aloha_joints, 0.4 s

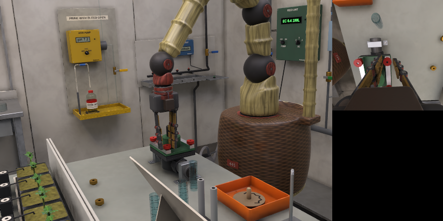R joints 5 4 35 103 0 37 -83, 505 -37 134, -1 0 -100, 98 -20 -1, 34. Torso joints 269. Camera 1183 867 513, -59 -78 -23, -79 61 -5
[0.079, 0.076, 0.617, 1.804, 0.002, 0.646, -1.449, 0.26, 0.269]

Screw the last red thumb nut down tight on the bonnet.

[0.077, 0.078, 0.615, 1.802, -0.004, 0.651, -1.590, 0.16, 0.269]
